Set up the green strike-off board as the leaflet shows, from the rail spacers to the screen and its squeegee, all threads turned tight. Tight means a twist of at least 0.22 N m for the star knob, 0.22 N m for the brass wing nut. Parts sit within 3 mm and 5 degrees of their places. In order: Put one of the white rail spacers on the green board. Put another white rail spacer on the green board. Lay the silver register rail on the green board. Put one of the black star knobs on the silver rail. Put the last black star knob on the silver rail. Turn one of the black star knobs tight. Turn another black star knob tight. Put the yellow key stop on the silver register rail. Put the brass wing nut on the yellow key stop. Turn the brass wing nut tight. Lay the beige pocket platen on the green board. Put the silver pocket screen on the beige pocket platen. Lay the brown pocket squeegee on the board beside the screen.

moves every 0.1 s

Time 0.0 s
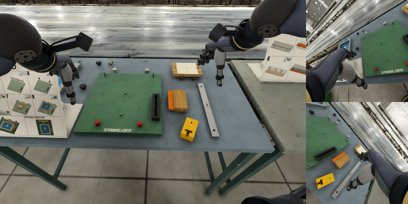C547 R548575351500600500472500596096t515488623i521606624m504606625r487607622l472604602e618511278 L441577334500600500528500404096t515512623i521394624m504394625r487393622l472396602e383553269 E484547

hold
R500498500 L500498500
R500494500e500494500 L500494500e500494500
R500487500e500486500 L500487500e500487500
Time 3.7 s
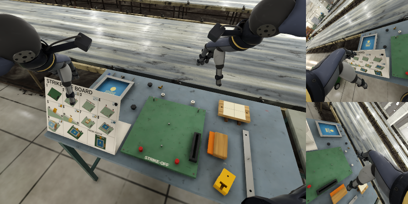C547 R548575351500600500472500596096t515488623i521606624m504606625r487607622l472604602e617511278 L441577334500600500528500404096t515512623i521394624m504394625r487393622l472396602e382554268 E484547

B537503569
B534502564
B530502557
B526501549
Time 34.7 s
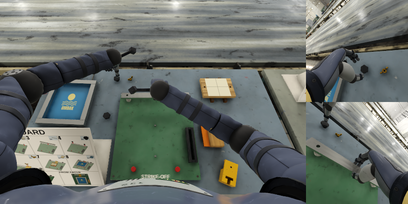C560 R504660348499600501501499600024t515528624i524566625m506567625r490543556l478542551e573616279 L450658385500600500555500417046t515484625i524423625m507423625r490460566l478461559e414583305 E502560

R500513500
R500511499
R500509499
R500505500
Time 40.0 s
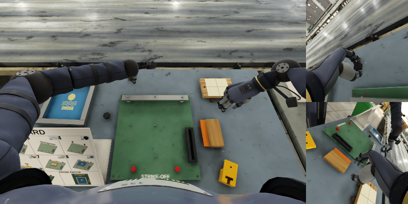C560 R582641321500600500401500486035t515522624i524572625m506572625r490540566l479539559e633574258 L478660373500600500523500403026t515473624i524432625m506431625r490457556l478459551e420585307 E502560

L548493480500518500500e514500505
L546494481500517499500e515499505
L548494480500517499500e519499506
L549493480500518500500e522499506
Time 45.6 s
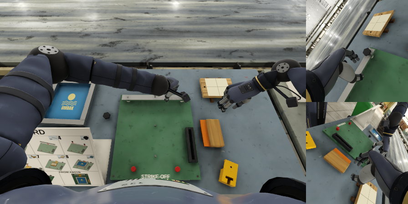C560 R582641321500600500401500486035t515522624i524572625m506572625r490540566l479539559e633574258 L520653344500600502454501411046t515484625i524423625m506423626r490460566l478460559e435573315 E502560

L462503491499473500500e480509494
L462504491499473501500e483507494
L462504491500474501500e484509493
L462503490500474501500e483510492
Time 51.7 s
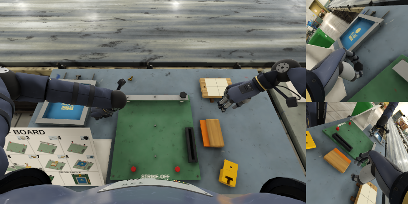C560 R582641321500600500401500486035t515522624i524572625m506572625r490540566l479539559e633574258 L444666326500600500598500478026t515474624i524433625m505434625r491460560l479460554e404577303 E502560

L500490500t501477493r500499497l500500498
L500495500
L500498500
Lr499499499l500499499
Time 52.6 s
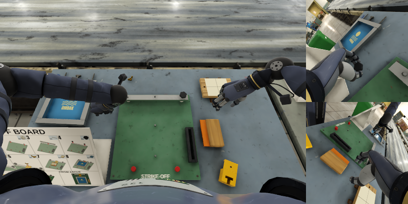C560 R577642324500600500401500483057t515511624i524583625m506583625r490540566l479539559e631576261 L446661329500600500597500475026t515474624i524433625m505434625r490458556l478458551e404574304 E502560

R465506523500495499500e480514532 L516481521500505499500
R461506526500495500500e476515535 L520477522500504498500
R460505526500494500500 L524477521500502498500
R460504525501494500500 L530483520
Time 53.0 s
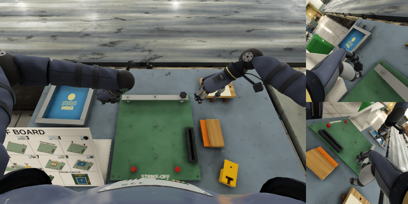C560 R560644335500600499403500475060t515509624i524584625m506584625r490540566l479539559e621582276 L456651339503600500596498471026t515474624i524433625m505434625r490458556l478458551e409569308 E502560

R460504525501495500500 L533492520501500501500
R461505525500495500500 L530504520501499502500e536505512
R463504525500495500500 L524513520501498501500
R471506519501496500500 L515515515
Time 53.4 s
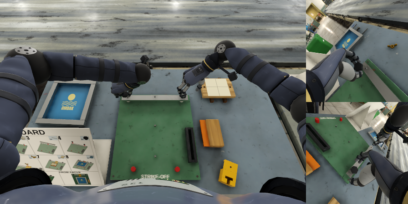C560 R543647346500600499405500467060t515509624i524584625m506584625r490540566l479539559e605586290 L468654347501600501596500473026t515474624i524433625m505434625r490458556l478458551e424572313 E502560

R480507512501497500500 L507511508500499499500
R489504505 L502505502
R497501501 L501501500501500500500
Li498512496m501512496r500499500
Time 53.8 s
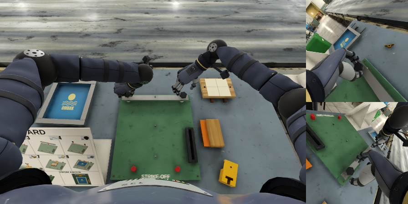C560 R539648349500600500406500466060t515509624i524584625m506584625r490540566l479539559e599588294 L469656349501600501596499473026t515474624i524433625m505434625r490458556l478458551e427574314 E502560

hold
hold
hold
R499504500 L499500499
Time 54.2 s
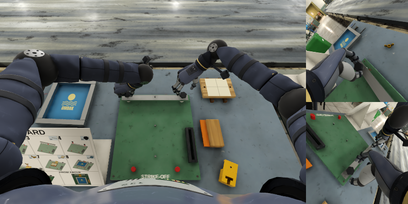C560 R539649348500600500406500466060t515509624i524584625m506584625r490540566l479539559e599588293 L469656349501600501596499473026t515474624i524434625m507433626r490457556l478458551e427574313 E502560

R500510500 L499500499499500501500
R500514500 L499502500
R500515500 L500504500
R500510500 L500506500
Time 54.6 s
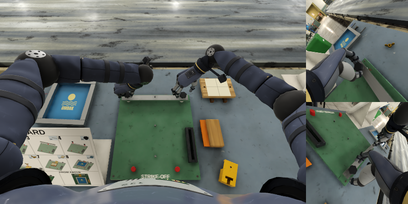C560 R539655349500600500406500466060t515509624i524584625m506584625r490540566l479539559e597590293 L469657349500600500596500473026t515474624i524434625m507433626r490457556l478458551e428574313 E502560

L500506500
L500504499
R500500499
hold
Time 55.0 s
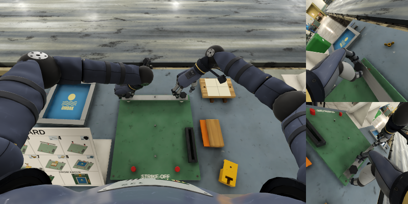C560 R539655349500600500406500466060t515509624i524584625m506584625r490540566l479539559e597590293 L469659349500600501596500473026t515475624i524434625m507434626r490457556l478458551e428575313 E502560

hold
L499501500500521500500e490491501
L499501500500539500500t502482495i499509498m499509497
L499501499500529500500t501494499i500503499m500503499
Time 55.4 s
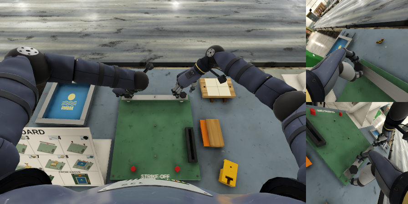C560 R539655349500600500406500466060t515509624i524584625m506584625r490540566l479539559e597590294 L469658349500600501582500442027t516475625i524433625m507434626r490457556l478458551e424572313 E502560

Lt500501500i500499500m500499500
L500501500t498502500i500498500m500498500
Lt498503500i500497500m500496500
Li500497500
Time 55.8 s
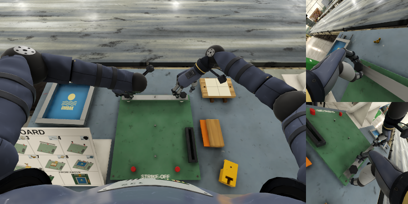C560 R539655349500600500406500466060t515509624i524584625m506584625r490540566l479539559e597590293 L469659349500600500580500439033t515478625i524431625m507431626r490457556l478458551e422571313 E502560

Lm500497500
Lm500498500r500500503l500501503
Lt500502500i500497500m500496500r500501504
L500498500500495500500t500510499i500488500m500488499r500502507l501502506
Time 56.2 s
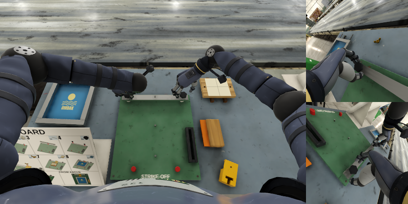C560 R539655349500600500406500466060t515509624i524584625m506584625r490540566l479539559e597590293 L469659349500600500580500440038t515480625i524428625m507427626r490458559l478459553e422571313 E502560

L501496500500489500500t500512499i499487500m500488499l500501504
L501493500500481500500t500509500r500500503l500500503e510502502
L501492500499476500500r500500502l500500502e513502503
L501493500499479500500i500499500r500500502
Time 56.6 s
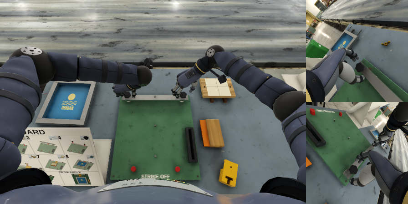C560 R539655349500600500406500466060t515509624i524584625m506584625r490540566l479539559e597590293 L469656349500600500594500466060t515490624i523416625m507416625r490459564l478460558e426572314 E502560

L500495499499485500500
L500497499500492500500r500500502l500500501
hold
hold
Ll501500501
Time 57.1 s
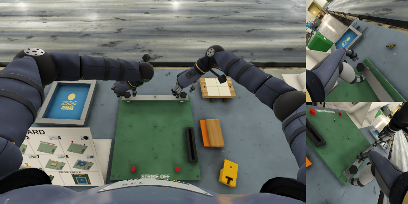C560 R539655349500600500406500466060t515509624i524584625m506584625r490540566l479539559e597590293 L469655349500600500597500476060t515490625i523416625m507416625r490459566l478460559e428573314 E502560

R499501501 L500501501r500501500
R494505504 L497506507500501501500
R488509506 L493510512
R488508498 L490509505
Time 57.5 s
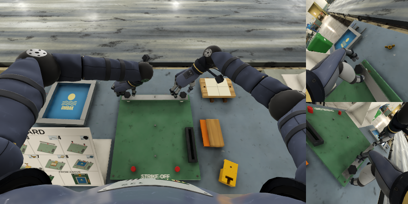C560 R537657350500600500406500466060t515509624i524584625m506584625r490540566l479539559e593591295 L468657351499600500597501476060t515490625i523416625m507416625r490460566l479460560e428574314 E502560

R492505488e506501495 L487505495
R496502481 L486501487
R496500480500500501500 L485499486
R489500483t503505501 L482500492
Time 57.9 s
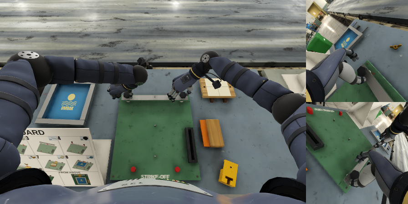C560 R534658344500600500406500466065t513504624i524584625m506584625r490540566l479539559e597592292 L462658348500600500597500475066t516496624i523416625m507416625r490460566l479460560e422574312 E502560

R481500490t503508501 L479501501t498493500
R478500501t501510501 L482501511t500490500e493495499
R480500510t498512501 L488501519t503488500e501495502
R489500518t493512500 L499500522t508488500
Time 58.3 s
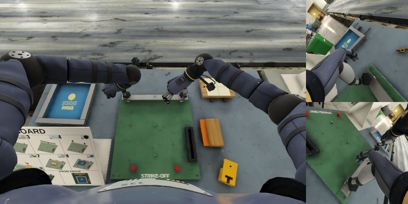C560 R528658343500600500406500466061t526508625i524584625m506584625r490540566l479539559e594593294 L456659351499600499597500475062t506492623i523416625m507416625r490460566l479460560e420573313 E502560

R499501523t491507500 L511500521t512492500
R511502520t489499499 L520501512t513500501
R520503511t492494500 L524502500t509507501
R524501499t495491500 L520500488t504511501
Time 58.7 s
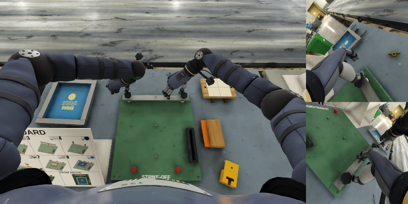C560 R531659349500600500406500466051t512518624i524584625m506585625r490540566l479539559e591592295 L462659354500600500597500475049t521479623i523416625m507416625r490460566l479460560e426574312 E502560

R519499488t498491500 L512499480t498512501
R509499481t504491500 L499499479t495512501
R498500479t507494501 L488500481t494510501
R488500483t510499501e506501495 L481501490t492504500e484495497
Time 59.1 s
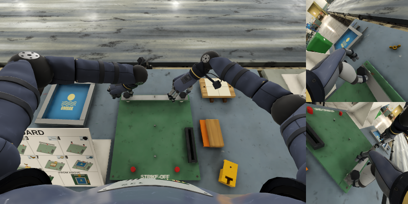C560 R534658344500600500406500466066t507503623i524584625m506585625r490540566l479539559e596593291 L462658348500600500597500476067t524498624i523416625m507416625r490460566l479460560e422575312 E502560

R481500490t510504501e498500501 L479501500t491497500
R478500500t507509501 L482501511t491491500
R479500510t501512500 L485501519t494487500
R486500518t496513500 L495501522t502486501
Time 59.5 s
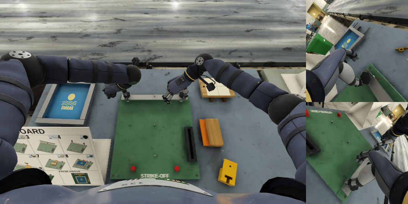C560 R528659343500600500406500466068t524501624i524584625m506585625r490540566l479539559e593593294 L457659350500600499597500475070t506500623i523416625m507416625r490460566l479460560e419573313 E502560

R496500523t493512500 L507500521t510487501
R508501522t487506501 L518501514t512491502
R519502515t487496501 L524502505t514500502
R525504502t487490501 L524502493t513509502
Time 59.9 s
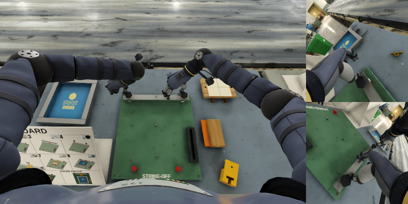C560 R530658349500600500406500466044t518525623i524584625m506585625r490540566l479539559e592592296 L462658354499600500597500475040t506471621i523416625m507416625r490460566l479460560e426574313 E502560

R525503491t490484501 L519502484500500500500t513519503
R517503482t497481501 L510502480t512529504e498501499
R507503478t503483501 L501503479t506537504e493499498
R494502481t508491501 L494504485t498542503
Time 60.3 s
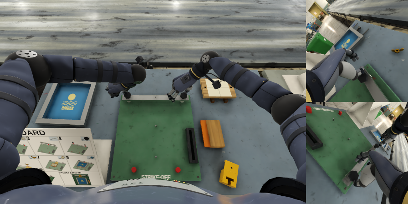C560 R535659344500600500406500465065t500504622i524584625m506585625r490540566l479539559e598592291 L461658349499600501597501476035t530466621i523416625m507416625r490460566l479460560e423573312 E502560

R485501488t512499502 L491504494t492545501
R479501497t515505502 L492505503t489545498
R478501505t515513502 L498506509t487541496
R483501512t507519501 L507506511t485536494
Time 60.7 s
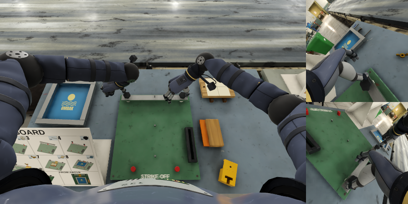C560 R529659344501600500406501467079t524490623i524584625m506585625r490540566l479539559e594593293 L455658353500600501597501477062t532492624i523416625m507416625r490460566l479460560e419573312 E502560

R492502517t499523500 L516505510t481527495
R502501517t490524500 L519503503t479516496
R508501512501498502500t484522501 L517501498t489497500
R510500504t480518501 L511502492500500500500t499479504
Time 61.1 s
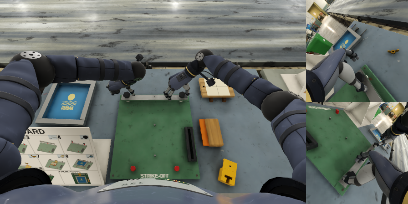C560 R531659349501600500406501467063t538506622i524584625m506585625r490540566l479539559e590593296 L462659354499600500597501475087t512518619i523416625m507416625r490460566l479460560e425575314 E502560

R508501496t479516501e513498495 L505502487t503475505e501499500
R503501488t480514500 L497501485t503480503
R497500484t483512500 L490500487t502489501
R487501486t482511499 L484501494t501493500
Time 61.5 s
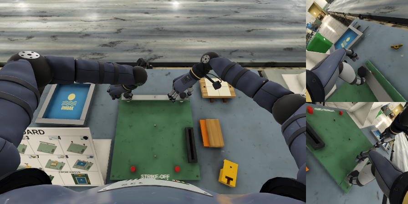C560 R535659344500600500406500466057t519512624i524584625m506585625r490540566l479539559e597592292 L462659348500600500597500475066t515496624i523416625m507416625r490460566l479460560e422574312 E502560

R479501492t484511498 L480501502t501492500
R476501502t484510498 L482501512t502491500
R479501513t484507498 L488501520t503489501
R490501521t487499499 L500501523t507490501
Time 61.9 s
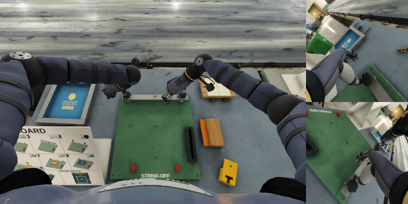C560 R528659344500600500406500466047t505522622i524584625m506585625r490540566l479539559e594593295 L457659351499600499597500475061t507491623i523416625m507416625r490460566l479460560e420574313 E502560

R501502520t504491502 L512501521t511493501
R513501515t511489502 L522501510t511502501
R519500507t512490502 L525501498t507508501e518502504
R519499497 L519500487t502512501e510501502
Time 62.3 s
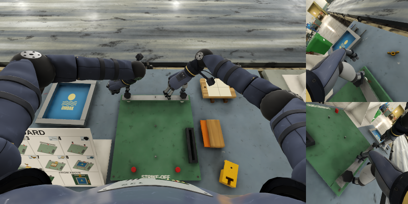C560 R531659349499600500406499465056t510513624i524584625m506585625r490540566l479539559e590592295 L462659354500600500597500476050t522481624i523416625m507416625r490460566l479460560e426574312 E502560

R515499488t506496501 L508500481t498512500e501501500
R506500481t507497500 L497501480t494511500
R497500479t508499500 L487500482t493507500
R488500483t507503500 L481500491t492502500
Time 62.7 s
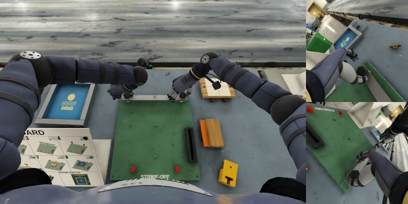C560 R534659344500600500406500465065t515504624i524584625m506585625r490540566l479539559e596593291 L462659348500600500597500476068t523498624i523416625m507416625r490460566l479460560e423574312 E502560

R481500490t504506500 L479501501t491495500
R479500501t501507500 L482501511t492491500
R482500511t497508500 L487501519t497488500
R489500519 L498501522t504487500
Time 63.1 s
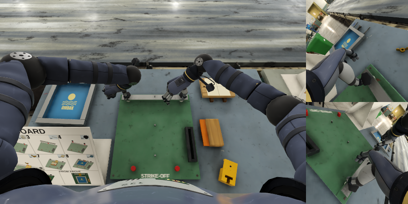C560 R527659343500600500406500466059t527509624i524584625m506585625r490540566l479539559e593594294 L457660351499600499597500475067t504497623i523416625m507416625r490460566l479460560e420574312 E502560

R500501522t489503501 L510501521t510489501
R512502520t487497501 L519501514t513493502
R521503514t488492501e503494503 L524502504t513503502e518501505
R525504501t493488500 L523503492t513512503
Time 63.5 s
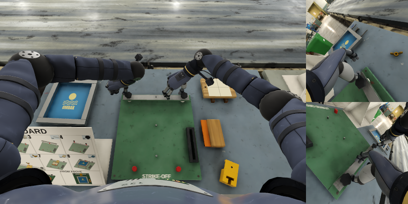C560 R531659349500600500406500465051t512518624i524584625m506585625r490540566l479539559e592592296 L462659355500600500597500475039t510470621i523416625m507416625r490460566l479460560e426574313 E502560

R523502491t498489500 L520502483t512522503
R519497492500501500500t503490500 L519500482t506529503
R515493497t506494500 L518497485t497532502
R510488501500500500500t505499500 L511491492t492521499
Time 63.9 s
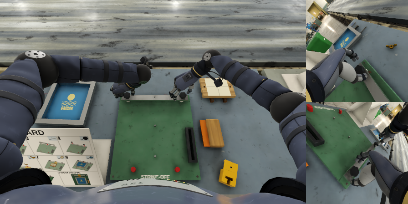C560 R537658348500600500406500466063t511506624i524584625m506585625r490540566l479539559e596591293 L467658349500600500597500476062t524493624i523416625m507416625r490460566l479460560e427575314 E502560

R505488504t504503500 L506488497t492501500
R502493504 L502493500t492492500
L500498501
hold
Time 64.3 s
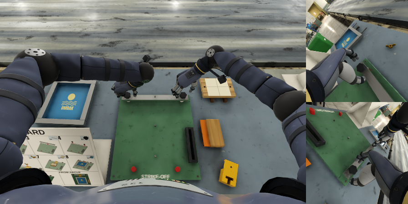C560 R539655349500600500406500466060t515509624i524584625m506585625r490540566l479539559e597590293 L469655348500600500597500476062t516493624i523416625m507416625r490460566l479460560e428573314 E502560

R501499499 L501499499t499498500
hold
L500500500500500499500
R496504502 L498505505
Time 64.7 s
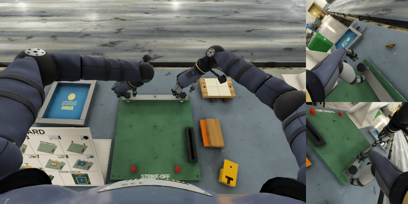C560 R539655349500600500406500466060t515509624i524584625m506585625r490540566l479539559e597590294 L469655349500600500597500476061t515491624i523416625m507416625r490460566l479460560e428573314 E502560

R491511506 L495512511500500500500
R489513502 L492513509500500501500
R490508493 L488508499
R493503484 L486503490
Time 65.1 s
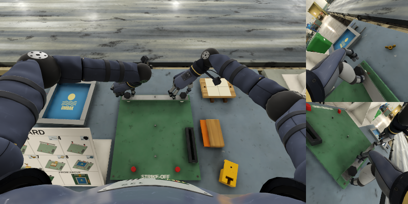C560 R535659348500600500406500466060t515509624i524584625m506585625r490540566l479539559e594592294 L466659351499600500597500476061t515491624i523416625m507416625r490460566l479460560e427575313 E502560

R496501480 L486500486e484496497
R493500481 L484500488t498496500e485495497
R485500486t503507501 L480500496t497492500
R479500495t503509501 L480501506t498490500
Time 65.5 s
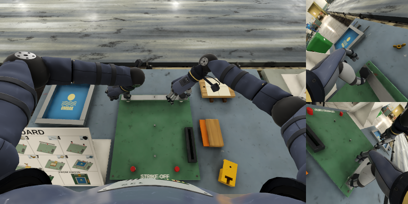C560 R532660342500600500406500466067t516502624i524584625m506585625r490540566l479539559e596593291 L459660347500600500597500475067t513498624i523416625m507416625r490460566l479460560e420574312 E502560

R478500506t500512501 L485500516t501489500
R484500516t496513500 L494500521t505489501
R494500522t492510500 L505500522t510491501
R506501522t487502500 L516501517t512497501
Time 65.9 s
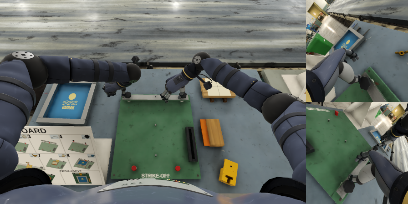C560 R527659347500600500406500466050t520519624i524584625m506585625r490540566l479539559e592594296 L457660354499600500597500475051t508482623i523416625m507416625r490460566l479460560e422574313 E502560

R517502516t491496500 L523501507t512504501
R523501505t494492500e508495499 L524501493t507509501
R522500492t498491500e516496494 L517500482t502512501
R513499484t502491500 L505499479t497511501
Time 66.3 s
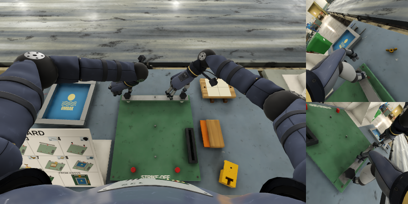C560 R533660348500600500406500466055t506514624i524584625m506585625r490540566l479539559e592592294 L464660352500600500597500476053t525483624i523416625m507416625r490460566l479460560e426575312 E502560

R502499479t506493500 L493500480t494511501e489497498
R492499481t508498500 L485499482t490506500
R484500487t508503501 L482497483t489500500
R479500495t507507501 L486493490t491495500
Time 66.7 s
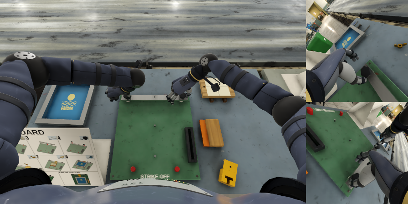C560 R532660342500600500406500466068t516501624i524584625m506585625r490540566l479539559e596593291 L460659345499600500597501476066t517497625i523416625m507416625r490460566l479460560e419574312 E502560

R477500504t502509500 L494487499t496495500
R483500514t496512500 L510488508t500495500
R493500521t491511500 L530495514
R501499525t487506500 L534501513e532503508
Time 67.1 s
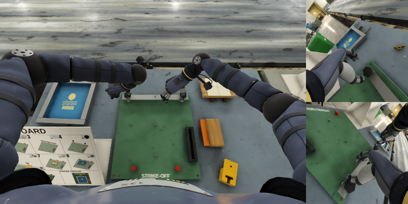C560 R527659346500600500406500467052t528517623i524584625m506585625r490540566l479539559e592594296 L465655348500600500597500476061t514491625i523416625m507416625r490460566l479460560e424573314 E502560

R507497525t486497501 L519502508
R508494516t490491501 L505500503500500499500
R503486503t495492500 L499499499500500499500
R512486493t500495500 L499499498
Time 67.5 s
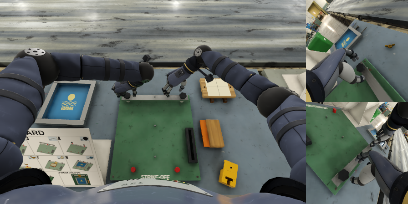C560 R528656351500600500406500466057t512512624i524584625m506585625r490540566l479539559e588591297 L469655348500600500597500476060t515491625i523416625m507416625r490460566l479460560e428573313 E502560

R531494489t503497500 L499499498
R534501492
R518502497
R503500500
